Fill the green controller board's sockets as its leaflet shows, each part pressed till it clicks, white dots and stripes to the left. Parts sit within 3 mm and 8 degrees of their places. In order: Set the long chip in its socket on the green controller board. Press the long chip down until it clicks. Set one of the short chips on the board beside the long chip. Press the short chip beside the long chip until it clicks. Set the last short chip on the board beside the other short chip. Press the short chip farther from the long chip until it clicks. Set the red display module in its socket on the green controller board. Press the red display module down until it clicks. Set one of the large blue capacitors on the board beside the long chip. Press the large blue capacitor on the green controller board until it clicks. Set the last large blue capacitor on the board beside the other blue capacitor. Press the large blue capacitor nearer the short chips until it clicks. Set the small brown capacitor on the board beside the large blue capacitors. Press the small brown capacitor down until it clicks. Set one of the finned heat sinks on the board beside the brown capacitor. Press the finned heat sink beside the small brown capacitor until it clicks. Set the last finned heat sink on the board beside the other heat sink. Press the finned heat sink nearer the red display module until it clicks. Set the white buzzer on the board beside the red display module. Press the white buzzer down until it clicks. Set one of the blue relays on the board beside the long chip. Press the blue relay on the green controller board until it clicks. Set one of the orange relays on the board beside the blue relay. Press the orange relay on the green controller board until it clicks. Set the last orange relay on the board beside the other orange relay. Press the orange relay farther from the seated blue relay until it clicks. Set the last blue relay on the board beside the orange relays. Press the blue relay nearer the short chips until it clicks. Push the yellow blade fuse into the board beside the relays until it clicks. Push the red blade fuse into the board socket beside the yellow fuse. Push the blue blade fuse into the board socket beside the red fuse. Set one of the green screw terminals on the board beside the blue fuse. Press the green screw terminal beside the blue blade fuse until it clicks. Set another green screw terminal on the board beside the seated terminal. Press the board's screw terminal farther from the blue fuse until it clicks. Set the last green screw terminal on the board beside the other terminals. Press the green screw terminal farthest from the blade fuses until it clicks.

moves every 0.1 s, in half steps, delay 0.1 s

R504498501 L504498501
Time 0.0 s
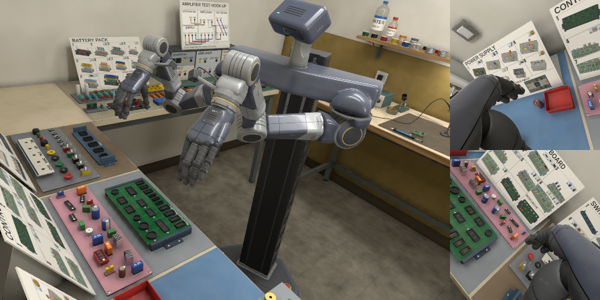C528 R440623526500600500451500413096t515488623i521606624m504606625r487607622l472604602e468634590 L500601414500600500549500587096t515512623i521394624m504394625r487393622l472396602e536604486

Rm500498500
Ri498500500m500481499r500489501l500498501
Ri496500500m500456485r500458494l502476507
Ri495500500m502444462r502436467l506446496
Rm502458456r503448447l507438468
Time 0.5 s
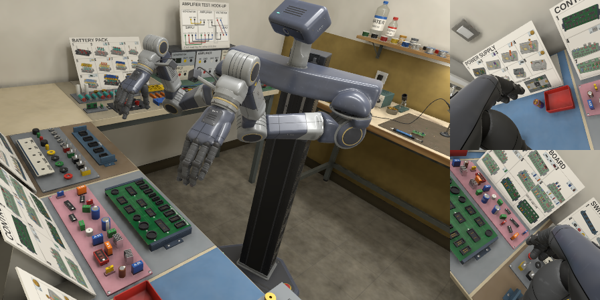C528 R440623526500600500451500413087t515488623i518605624m504574618r487579621l473590608e468634590 L500601414500600500549500587096t515512623i521394624m504394625r487393622l472396602e536603485

Ri498500500m502481468r502475456l504461454
Rl502488462
Rm500499493
Rm500500495r500501495l501501494
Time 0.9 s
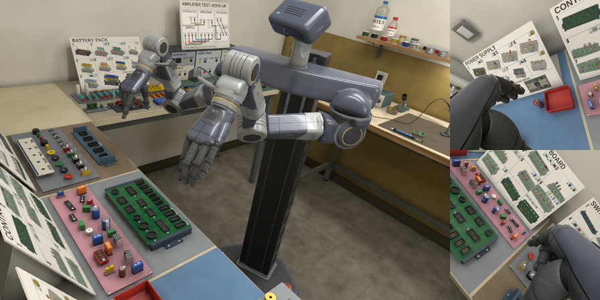C528 R440623526500600500451500413072t515488623i516605624m506544579r490539571l478539565e468634590 L500601414500600500549500587096t515512623i521394624m504394625r487393622l472396602e536603485

Rr500500498l500500498 B504501495
Rr500500498 B513504482
Rr500500498 B525508465
R499500494r500500498 B537511450
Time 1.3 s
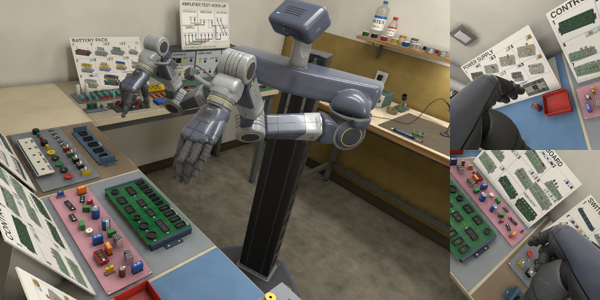C528 R439623528500600500448500415072t515488623i516605624m506544574r490539568l478539560e469634590 L495600414500600500552500585096t515512623i521394624m504394625r487393622l472396602e535603484

Rr500501499 B545512440
Rr500501499 B549513435
B548512436
B543511441
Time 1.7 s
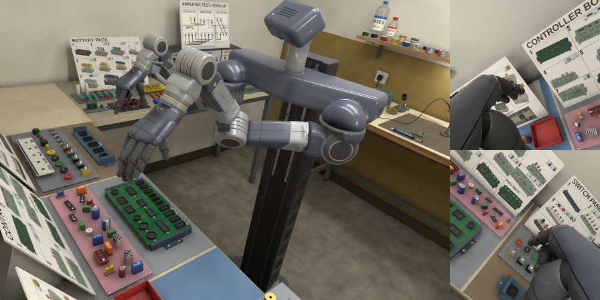C528 R434623531500600500435500424072t515488623i516605624m506544574r490540566l478539560e474634589 L472601410500600500565500576096t515512623i521394624m504394625r487393622l472396602e521603473

B535509452
B524507466
B511504483
hold
